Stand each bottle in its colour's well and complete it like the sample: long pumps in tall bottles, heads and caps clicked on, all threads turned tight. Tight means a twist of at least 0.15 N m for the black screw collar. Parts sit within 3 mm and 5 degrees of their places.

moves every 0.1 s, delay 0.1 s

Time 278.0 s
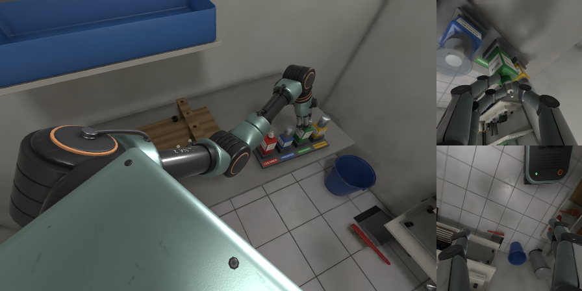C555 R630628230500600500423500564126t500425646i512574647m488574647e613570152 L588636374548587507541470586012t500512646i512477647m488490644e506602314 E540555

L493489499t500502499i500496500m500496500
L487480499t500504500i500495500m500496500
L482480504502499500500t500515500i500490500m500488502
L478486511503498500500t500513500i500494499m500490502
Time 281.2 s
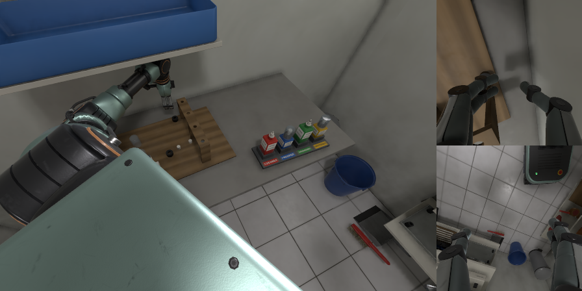C555 R631628230500600500423500564126t500425646i512574647m488574647e614570152 L443651415496598520481479596036t500527645i512474647m488474646e417592328 E540555

L507521478486478482500
L506515488492487489500
L503508495497495495500
L501503498499498498500
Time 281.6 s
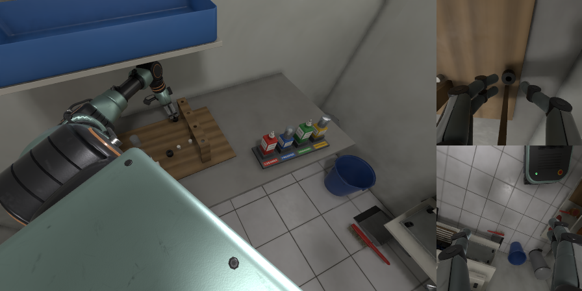C555 R631627230500600500423500564126t500425646i512574647m488574647e614570152 L446659407515599505453503588036t500527645i512474647m488474646e416592327 E540555

hold
hold
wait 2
L500498499
hold
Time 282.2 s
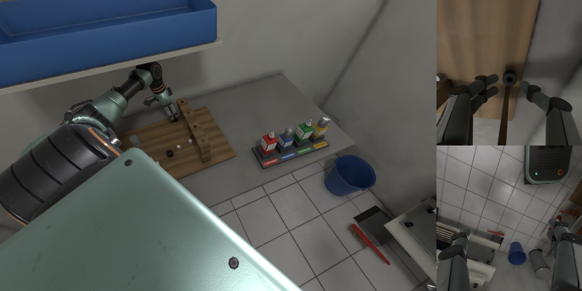C555 R631628230500600500423500564126t500425646i512574647m488574647e614570152 L446660407516599504452504588036t500527645i512474647m488474646e416592327 E540555

L500498499
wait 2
L500508501
L501516502500501500500
L502518502
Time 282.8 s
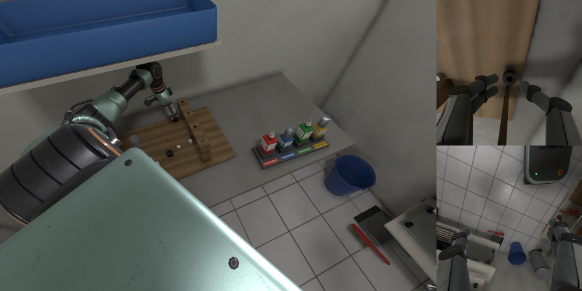C555 R631628230500600500423500564126t500425646i512574647m488574647e614570152 L446660407515599505452503588036t500527645i512474647m488474646e417593328 E540555

L502514501
L501508499
hold
hold
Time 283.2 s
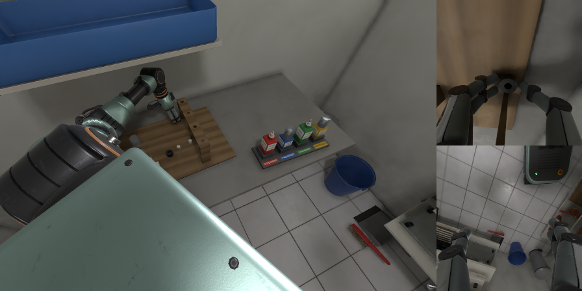C555 R630628229500600500423500564126t500425646i512574647m488574647e614570152 L447667407516599504453504588036t500527645i512474647m488474646e421597328 E540555

hold
Lt500496500i500505500m500504500
Lt500488500i500512500m500511500
Lt500488500i500512500m500511500
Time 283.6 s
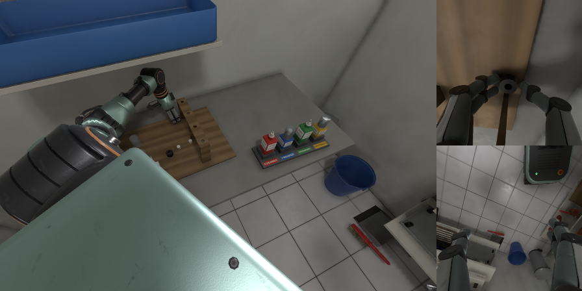C555 R630628229500600500423500564126t500425646i512574647m488574647e614570152 L447667407515599504453504588031t500525645i512476647m488476646e421597328 E540555

Lt500498500i500502500m500501500
Lt500495497i500505497m500503498
Lt500489495i500509496m500507497
L499498500t500486494i500511496m500510497
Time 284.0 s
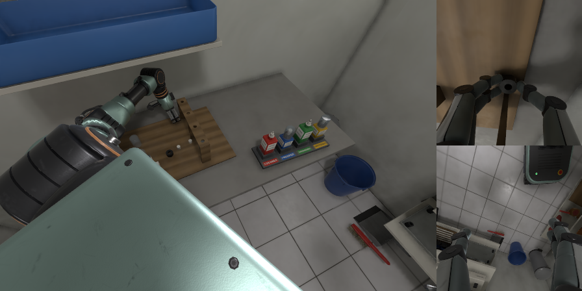C555 R631628230500600500423500564126t500425646i512574647m488574647e614570152 L447667407515599504453504588023t500520646i512481647m488480646e421597328 E540555

L497490500500498501500m500509497
L493481500500494501500t500486495i500512496m500511497
L483473505500482503500
L475469512500469503500t500486495
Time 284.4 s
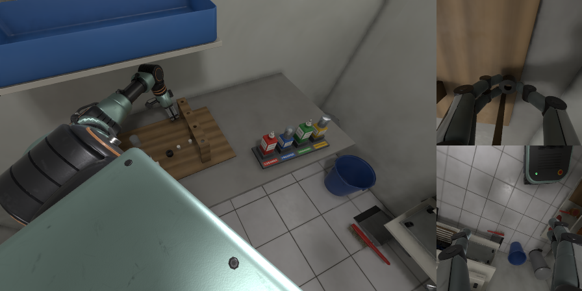C555 R630628229500600500423500564126t500425646i512574647m488574647e613570152 L445663408514599505450503586020t500519645i512481646m488481646e419595328 E540555

L478466522503459501500
L489465530507454498500
L511470534509460492500
L533479532509473485500
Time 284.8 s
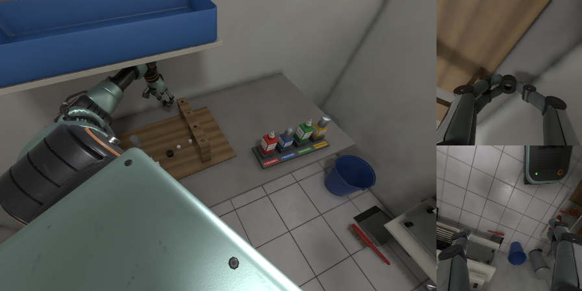C555 R631627230500600500423500564126t500425646i512574647m488574647e614570152 L438649418508598517409500542020t500519645i512481646m488481646e416588330 E540555

L549488525507490481500
L555496514504503482500
L560502502499505489500
L561506491495500498500
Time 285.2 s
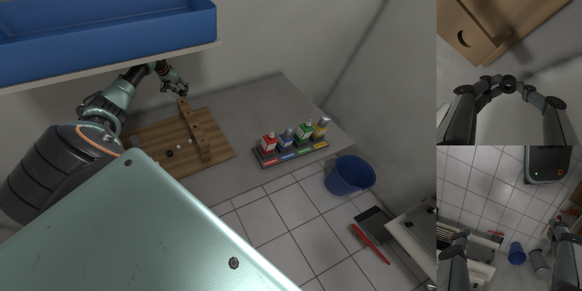C555 R631627230500600500423500564126t500425646i512574647m488574647e614570152 L459645428529592526407520531020t500519645i512481646m488481646e424591334 E540555

L558508480494491505500
L554510471495483508500
L546512462497475508500
L539514456499469508500
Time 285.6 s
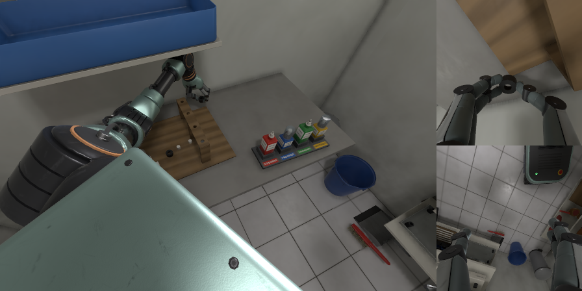C555 R630628229500600500423500564126t500425646i512574647m488574647e613570151 L482649419519596522402516514020t500519645i512481646m488481646e439600334 E540555

L531515451501465507500
L526514448503464505500
L522514444505466503500
L519514443507468500500
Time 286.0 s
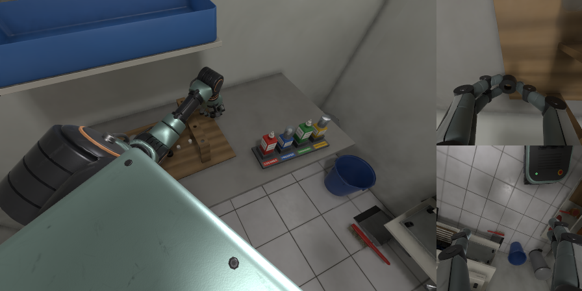C555 R630628229500600500423500564126t500425646i512574647m488574647e613570152 L495655399498596529406508467020t500519645i512481646m488481646e449615322 E540555

L516515443509466496500
L511513450510466494500
L507510462509471493500
L504506476508478494500
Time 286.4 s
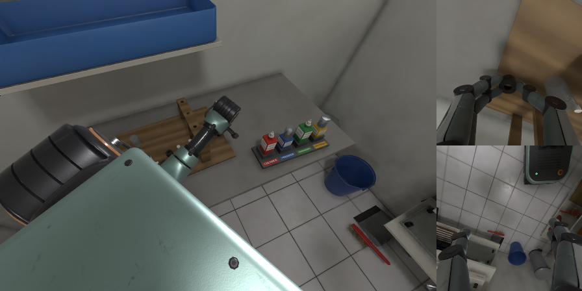C555 R630628230500600500423500564126t500425646i512574647m488574647e613570152 L501661377487592537432519429020t500519645i512481646m488481646e457627300 E540555

L501503490505489497500i500513496m500511496
L499502497502496499500
hold
hold
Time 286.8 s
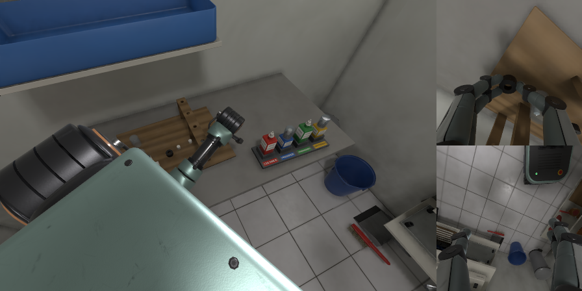C555 R630628230500600500423500564126t500425646i512574647m488574647e613570152 L501662373485590541445527421020t500519645i512482647m488482646e460629291 E540555

hold
hold
R499497499 L499498500
R499493499e500496500 L499494500e500494501
R498488499e499491500 L499488500e500488501
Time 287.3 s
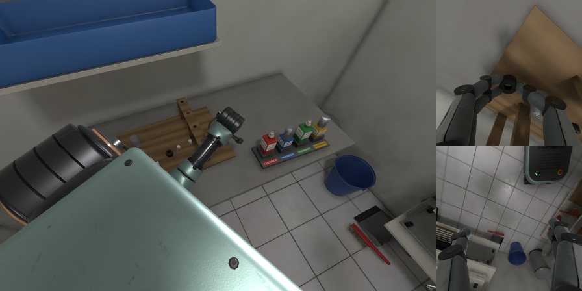C555 R630627230500600500423500564126t500425646i512574647m488574647e613570152 L501662373485590541444526421020t500519645i512482647m488482646e459630291 E540555

R498482499e499485500 L499482500e500482501
R498477499e500478500 L499477499e501479501
R499472499e502470500 L499472499e501478502
R499473499e502471500 L499473500e501478502
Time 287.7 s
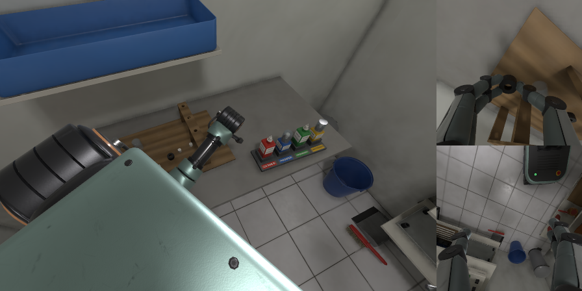C555 R630627230500600500423500564126t500425646i512574647m488574647e613569152 L501662373485590541444526421020t500519645i512482647m488482646e460629291 E540555

R499475499e501476500 L499476500e500478502
R498477499e500480500 L499479500e500478501
R498478499e500481500 L499479499e500479501
R498479499e499481500 L499479499e500479501
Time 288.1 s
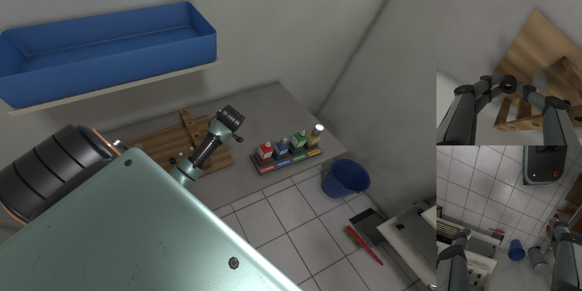C555 R630626230500600500423500564126t500425646i512574647m488574647e614568152 L501660373485590541444526421020t500519645i512482647m488482646e460630292 E540555

R499478499e500481500 L499479499e500479501
R499479499e499482500 L499480500e500479501
R499478499e500481500 L499479500e500479501
R498478499e500480500 L499478500e500479501
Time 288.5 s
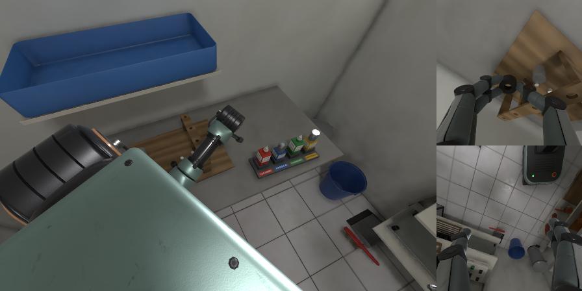C555 R630626230500600500423500564126t500425646i512574647m488574647e614567152 L502660373485590541444526421020t500519645i512482647m488482646e460629292 E540555

R498478499e500480500 L499478500e500479501
R498479499e499482500 L498479500e500479501
R499479499e499481500 L498479499e500478501
R499478499e500480500 L499479499e500478500
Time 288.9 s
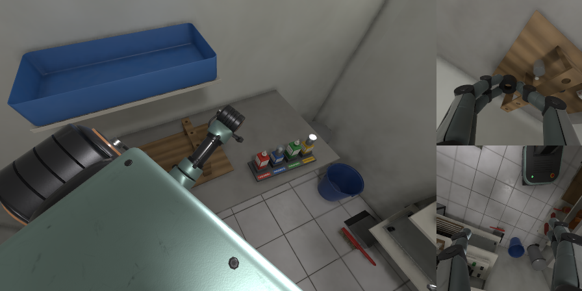C555 R630626230500600500423500564126t500425646i512574647m488574647e614568152 L501660373485590541444526421020t500519645i512482647m488482646e460630292 E540555

R498478499e500480500 L499479499e501478501
R498479499e499483500 L499480500e500479501
R499483499e498489501 L499483500e500479500
R499488499e498495501 L499489500e500484500
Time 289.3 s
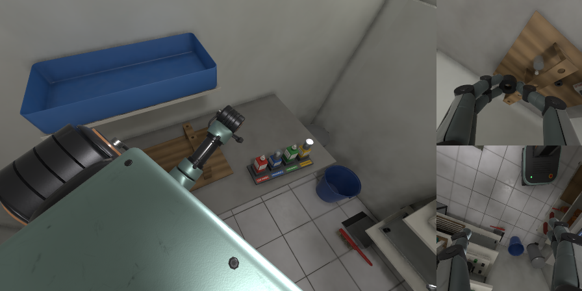C555 R630626230500600500423500564126t500425646i512574647m488574647e614569152 L502661373485590541444526421020t500519645i512482647m488482646e460630291 E540555

hold
hold
hold
hold
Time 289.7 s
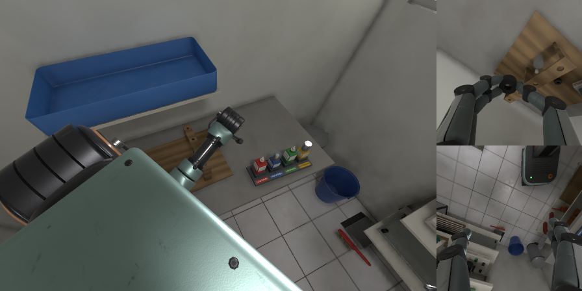C555 R630628230500600500423500564126t500425646i512574647m488574647e613570152 L502662373485590540444526421020t500519645i512482647m488482646e460629291 E540555

hold
B501499499
B509494492
B521485480
B534476468
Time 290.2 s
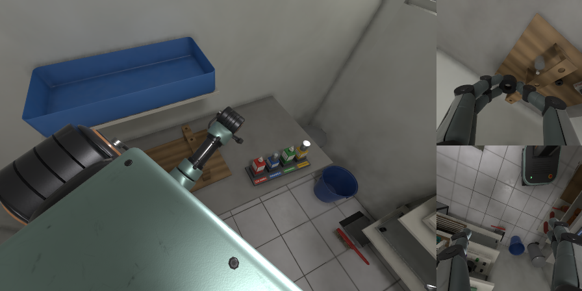C555 R631627230500600500423500564126t500425646i512574647m488574647e615570153 L503662373486590541444527421020t500519645i512482647m488482646e460630291 E540555

B540470462
B541470462
B535474467
B524484477
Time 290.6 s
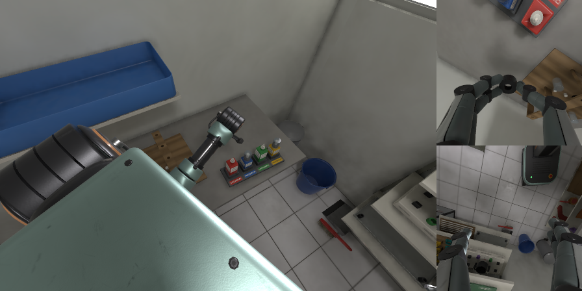C555 R630628229499600500423500564126t500425646i512574647m488574647e610570152 L501662373485590540444526421020t500519645i512482647m488482646e455629289 E540555

L490497496500500499500
hold
L490499500
hold
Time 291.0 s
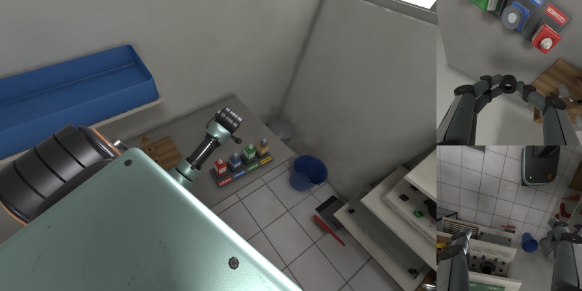C555 R629627230500600500423500564126t500425646i512574647m488574647e613569152 L500662372485590540444526421020t500519645i512482647m488482646e458629291 E540555

hold
hold
hold
hold
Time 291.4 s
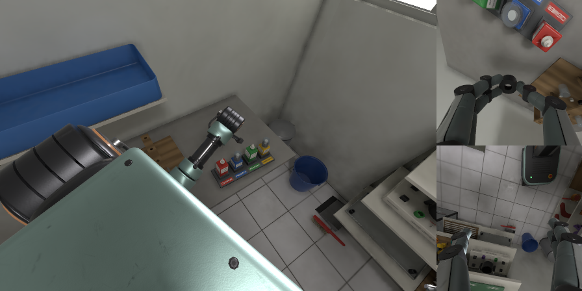C555 R630628230500600500423500564126t500425646i512574647m488574647e612571152 L501662373485590540444526421020t500519645i512482647m488482646e459629291 E540555

hold
hold
L500505486494498498500
L505511472488497497500
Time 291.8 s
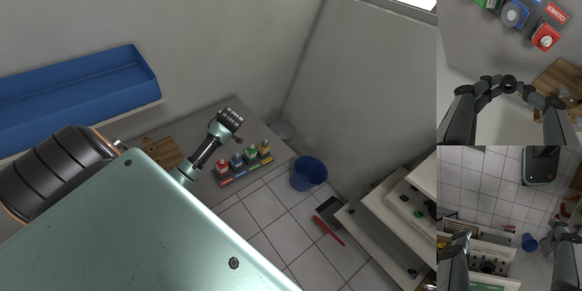C555 R630627230500600500423500564126t500425646i512574647m488574647e614570152 L501662373485590540444526421020t500519645i512482647m488482646e460629291 E540555

L507516463482495496500
L505518462480494496500
L502518473485495497500
L499517487491498498500
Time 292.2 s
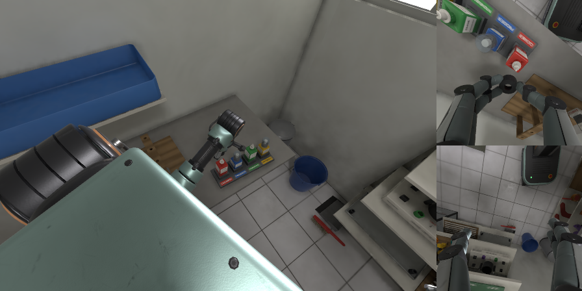C555 R630628230500600500423500564126t500425646i512574647m488574647e613570152 L504669357488598516452508413020t500519645i512482647m488482646e459630290 E540555

L498511495
L498504499
L499500500500499499500
hold
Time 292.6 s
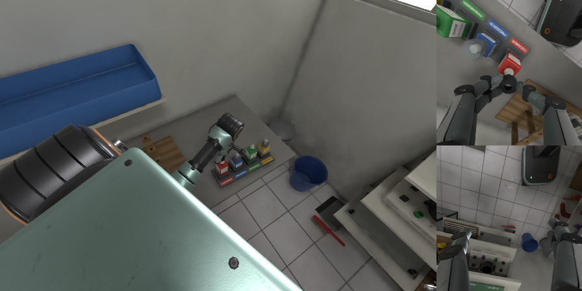C555 R630627230500600500423500564126t500425646i512574647m488574647e613570152 L504673355490599510452504412020t500519645i512482647m488482646e460630289 E540555

hold
hold
L500501499
L502502499
L502504499
